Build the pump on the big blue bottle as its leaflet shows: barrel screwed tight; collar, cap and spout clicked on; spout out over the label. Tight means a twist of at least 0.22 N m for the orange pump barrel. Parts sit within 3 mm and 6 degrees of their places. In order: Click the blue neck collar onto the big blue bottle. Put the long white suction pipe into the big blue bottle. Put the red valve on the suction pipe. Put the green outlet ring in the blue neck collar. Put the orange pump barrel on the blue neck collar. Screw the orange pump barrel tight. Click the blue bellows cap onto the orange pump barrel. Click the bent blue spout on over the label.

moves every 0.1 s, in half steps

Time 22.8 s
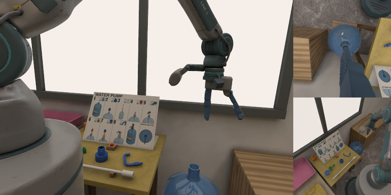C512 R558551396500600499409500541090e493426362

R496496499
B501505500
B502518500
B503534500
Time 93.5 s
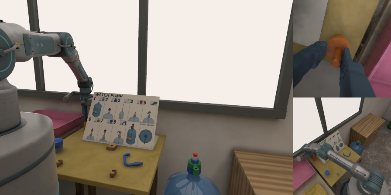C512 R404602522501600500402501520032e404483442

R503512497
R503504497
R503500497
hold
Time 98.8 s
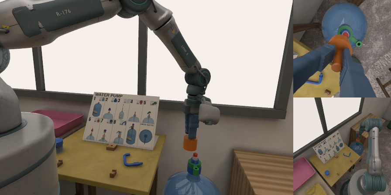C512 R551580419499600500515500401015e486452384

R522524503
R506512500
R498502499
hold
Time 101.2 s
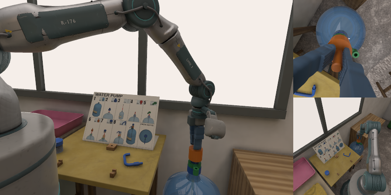C512 R556590417501600500515500401015e491462384

R498502499
R496508499500502500500
R496510499499522502500
R494506500501548503500
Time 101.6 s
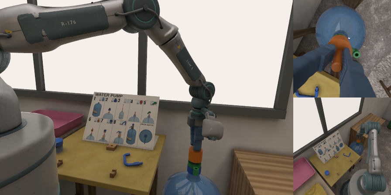C512 R556592417500600500504500400015e491464384

R490506499502578501500
R487508500502600501500
R487510500501610503500
R487510500501612503500
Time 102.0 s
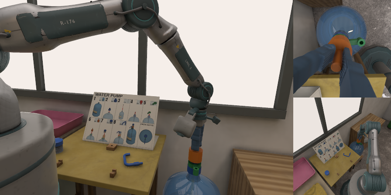C512 R555592417501600500438501422015e491463384

R489512501501614503500
R490512503501614503500
R492512506501614503500
R494510506501612503500
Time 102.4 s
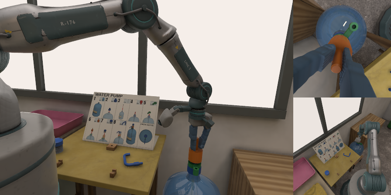C512 R554592418501600499400501492015e491464385

R493510508502612501500
R494510506502612501500
R494510504502614501500
R497510503504614501500
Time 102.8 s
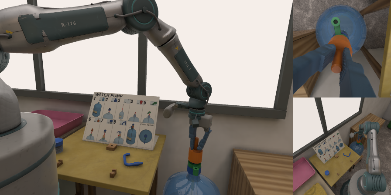C512 R555592420501600499426501568015e491465386

R500510500504612501500
R503510499502612501500
R504510501502612501500
R504510501502612501500
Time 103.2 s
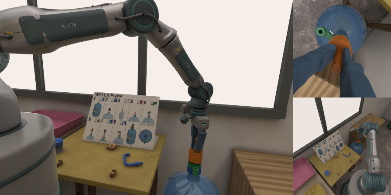C512 R556593420500600499498501600015e491466386

R502510501503614499500
R500510500503614499500
R499510496503612499500
R498510493502612501500
